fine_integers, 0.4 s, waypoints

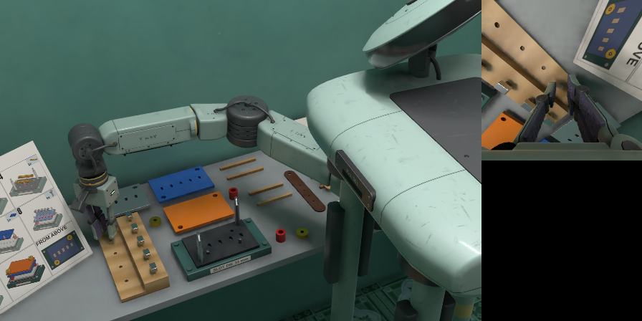R 532 555 833, 0 0 -100, 61 79 0, 20. Base. Camera -632 519 1774, 80 -21 -57, -29 -96 -5
53155,55475,83261,-10168,-29716,70,2000,0,0,0

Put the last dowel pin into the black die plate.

53243,55465,81237,-10192,-29737,-11,2001,-3,-2,1
